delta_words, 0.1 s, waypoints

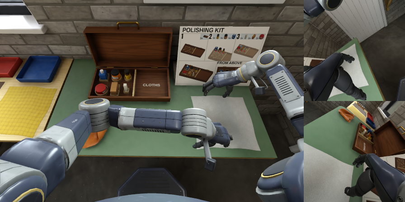R 296 574 384, 0 100 0, -98 0 20, 72, tips 15 3 124, 24 90 125, 7 90 125, -10 40 66, -21 39 59. L 225 574 148, 0 100 0, -100 0 -10, 96, tips 15 12 123, 23 -106 124, 7 -107 125, -10 -40 66, -21 -39 60. Base. Head 0 59. Camera 676, 0 86 52, 100 0 0

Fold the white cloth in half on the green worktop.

R left 1 near 1 tipaway 0t500500500i500500500m500500500r500501499l500500500 L left 1 down 1 near 1 tipaway 0t500499501i500501500m500500500r500500499l500500499 B493429499 E498496
